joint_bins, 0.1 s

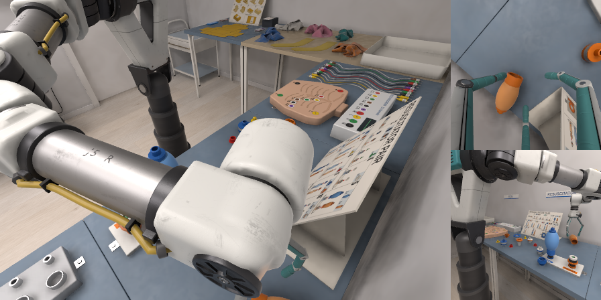R joints 74 56 -76 61 -98 85 93, 610 -448 99, 0 0 -100, -2 100 0, 98, tips 0 -55 200, 48 28 200, -48 27 200. Torso joints 406. Base. Camera 648 -585 540, -38 64 -67, 88 46 -6

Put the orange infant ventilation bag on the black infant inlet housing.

129 120 128 113 127 128 117 150 128 126 128 130 129 128 127 129 128 128 128 128 128
